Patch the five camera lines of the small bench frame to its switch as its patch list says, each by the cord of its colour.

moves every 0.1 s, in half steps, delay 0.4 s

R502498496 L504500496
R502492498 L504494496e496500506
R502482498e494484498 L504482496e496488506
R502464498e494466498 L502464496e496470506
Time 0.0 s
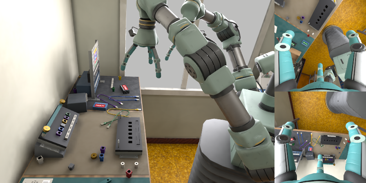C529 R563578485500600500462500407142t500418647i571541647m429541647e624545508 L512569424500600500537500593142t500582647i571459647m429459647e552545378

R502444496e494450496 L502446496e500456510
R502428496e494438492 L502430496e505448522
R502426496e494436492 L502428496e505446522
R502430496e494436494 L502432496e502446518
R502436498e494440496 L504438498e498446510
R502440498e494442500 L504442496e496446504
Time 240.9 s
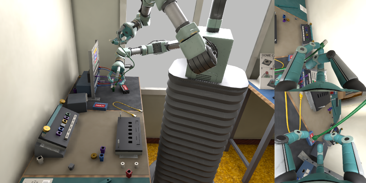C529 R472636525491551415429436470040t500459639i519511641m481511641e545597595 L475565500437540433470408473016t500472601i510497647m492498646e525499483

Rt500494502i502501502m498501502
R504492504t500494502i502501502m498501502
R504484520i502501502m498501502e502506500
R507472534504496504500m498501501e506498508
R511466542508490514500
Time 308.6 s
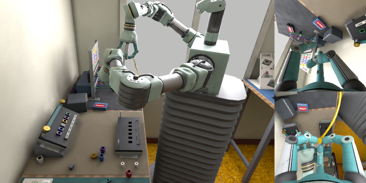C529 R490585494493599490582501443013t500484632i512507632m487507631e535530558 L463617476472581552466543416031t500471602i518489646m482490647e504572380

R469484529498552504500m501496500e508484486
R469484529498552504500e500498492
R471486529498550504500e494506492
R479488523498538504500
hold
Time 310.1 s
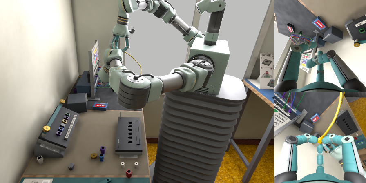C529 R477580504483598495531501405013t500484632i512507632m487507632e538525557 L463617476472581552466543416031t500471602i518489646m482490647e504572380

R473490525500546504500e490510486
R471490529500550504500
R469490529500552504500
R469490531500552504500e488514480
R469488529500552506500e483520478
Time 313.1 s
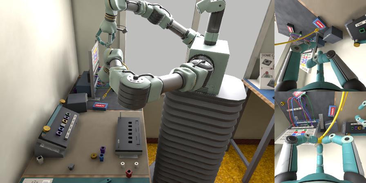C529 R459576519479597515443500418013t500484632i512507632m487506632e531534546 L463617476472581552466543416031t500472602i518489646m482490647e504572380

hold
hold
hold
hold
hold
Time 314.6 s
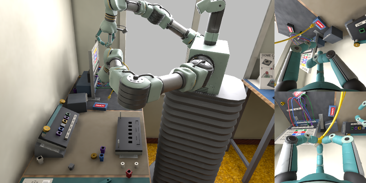C529 R459576519479597515443500418013t500484632i512507632m487506632e531534546 L463617476472581552466543416031t500472602i518489646m482490647e504572380

B502499493
B505495477
B508492458
B510489447
B510490449
B508492462
hold
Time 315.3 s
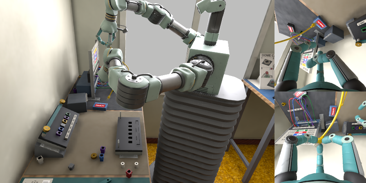C529 R460576522479597515442501419013t500484632i512507632m487506632e532534549 L462616479473580553464543417031t500472602i518489646m482490647e501572383

hold
hold
hold
hold
hold
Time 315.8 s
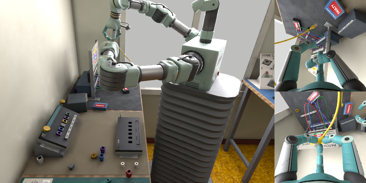C529 R464577550482597517431500428013t500484632i512507632m487506632e540533564 L460617507481581555453542422031t500471602i518489646m482490647e485572403

hold
hold
hold
hold
hold
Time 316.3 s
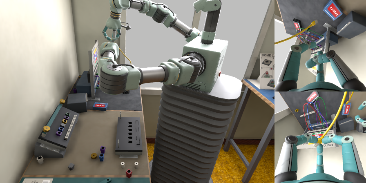C529 R464576546482597518431500428013t500484632i512507632m487506632e539534563 L460617504481580556453543423031t500471602i518489646m482490647e485572403

hold
hold
R504498504
hold
hold
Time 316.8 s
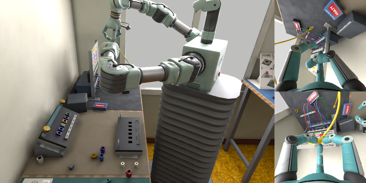C529 R464576546482597518431500428013t500484632i512507632m487506632e539534563 L460617504481580556453543423031t500471602i518489646m482490647e485572403

hold
L516502488500502500500
L531510477500504500500
L555524457500508502500
L571534448502510502500
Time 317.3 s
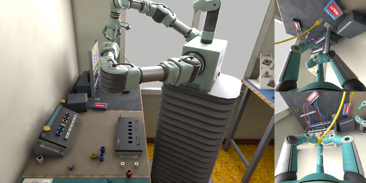C529 R464576547482597518431500428013t500484632i512507632m487506632e539534563 L460617505481581556453543423031t500472602i518489646m482490647e485572403

L565542474502510502500
L546546515
L523546557
L506546582
L498538580
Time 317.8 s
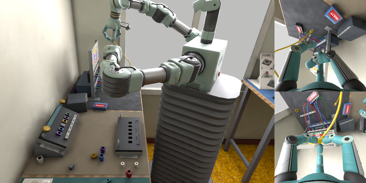C529 R464576547482597518431500428013t500484632i512507632m487506632e539534563 L466620500482580557451543424031t500471602i518489646m482490647e489574397

L498526566
L501514540
hold
hold
hold
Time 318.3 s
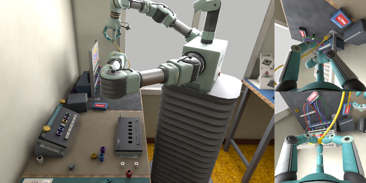C529 R464577547482597518431500428013t500484632i512507632m487506632e539534563 L471629508484580558448543426031t500471602i518489646m482490647e485578404

hold
hold
hold
hold
hold
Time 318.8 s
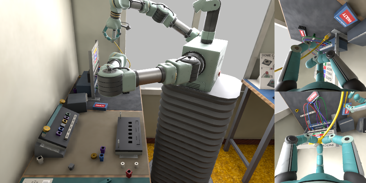C529 R464576547482597518431500428013t500484632i512507632m487506632e539534563 L471631512483580558449543426031t500472602i518489646m482490647e482579408

hold
L504496502
hold
hold
hold
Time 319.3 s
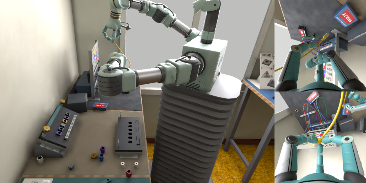C529 R464576547482597518431500428013t500484632i512507632m487506632e539534563 L471631512483580558448543426031t500471602i518489646m482490647e482579408

hold
hold
hold
hold
hold
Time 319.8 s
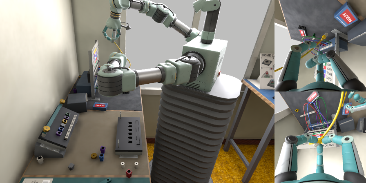C529 R464576547482597518431500428013t500484632i512507632m487506632e539534563 L471631513483580558448543426031t500471602i518489646m482490647e482579409

L498510504
L492524506500498500500
L486542510500496500500
L482550514
L484548516500496500500
L488542518
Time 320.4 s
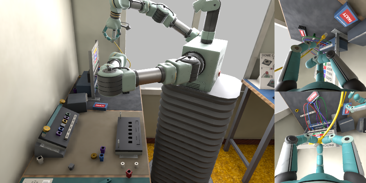C529 R464576547482597518431500428013t500484632i512507632m487506632e539534563 L471631513483580558448543426031t500471602i518489646m482490647e482579409

L492534520
L496526520
L498518514
hold
hold
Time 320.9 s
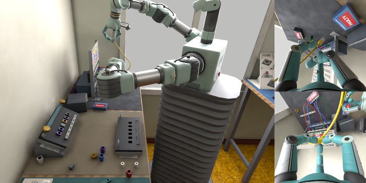C529 R464576547482597518431500428013t500484632i512507632m487506632e539534563 L467640515483580557450543425031t500472602i518489646m482490647e480584412

hold
hold
Li493504501m507504501
Li493505500m509505499
Li492505499m510505498
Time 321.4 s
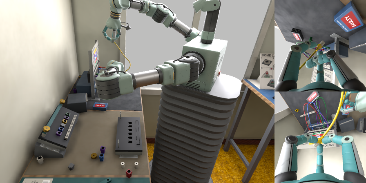C529 R464576547482597518431500428013t500484632i512507632m487506632e539534563 L466644518482580557450543425031t500471602i518489646m482490647e479586414

Li490506497m510506496
Li489505496m511506495
Li489504496m512506495
Li487504495m513504494
Rt500507495m501497499 Lt500500499i485502494m515502494
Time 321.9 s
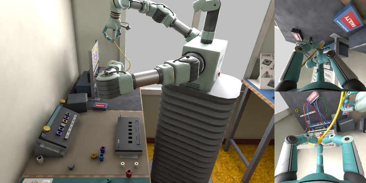C529 R464576547482597518431500428013t500484632i512507632m487506632e539534563 L466644517482580557450543425021t500471602i512494647m489494647e479586414

Lt500501498i483501492m517500492
Li481500490m520499490
hold
hold
R506506506496500500500 L504486492494500504500
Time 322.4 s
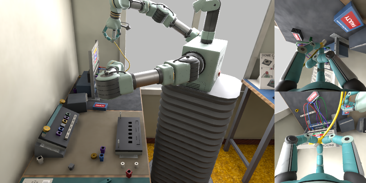C529 R464576547482597518431500428013t500484632i512507632m487506632e539534563 L466644517482580557450543425016t500472602i510497647m492499646e479586414

R506516510492500498500 L506474482486500506500
R508534520486500496500 L507456466476502511500e496450502
R509548526480500496500 L509442454468502513500
R509560532474500495500 L509432444460504517500
R509570534468500495500 L509426440456504519500
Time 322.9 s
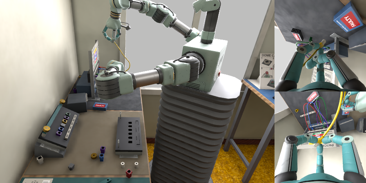C529 R464577547482597517431500428013t500484632i512507632m487506632e539534563 L466643517482580557450542424015t500472600i510495647m493497646e479586414

R509578532464500493500 L509424438454504521500
R509584530464500493500 L509422440452504521500
R511586524462500493500 L509422444452504521500
R510588518462500493500 L509422448452504519500
R512586510462500493500 L509422454452504519500
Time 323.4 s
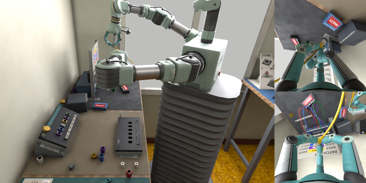C529 R465587552485599503431491428013t500484632i512507632m487506632e539539573 L467633507474589538446519418015t500472600i510495647m493497646e479575415

R512588500462500491500 L509422458452504519500
R512586490462500491500 L509422464452504521500
R512586482462500491500 L507422470452504521500
R511584470464500493500 L507422478452504521500
R513580460466500495500 L508422484452504519500
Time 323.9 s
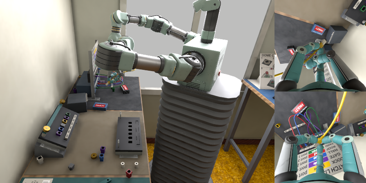C529 R466604555490597478430477432013t500484632i512507632m487506632e540553587 L468619496463592511443487419015t500472600i510495647m493497646e480558419

R513574450468502495500 L508422492454502521500
R513568444470500495500 L508422500454502521500
R513564438472500495500 L506424510454502521500
R512564434472500495500 L506424518452504521500
R510562434474500495500 L505426526452504519500
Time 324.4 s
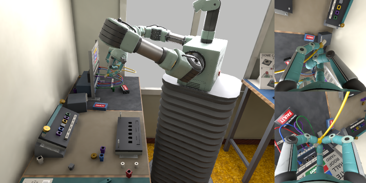C529 R468621549496589455428466439013t500484632i512507632m487506632e539570592 L468604490451586485444456430015t500472600i510495647m493497646e483539430

R510560436474500495500 L505426532452504519500
R511554442476500495500 L505426536454504521500
R511548450478500497500 L505426538454504521500
R509536460484502496500 L507428536456504521500
R507526472488502498500 L507432534458504519500
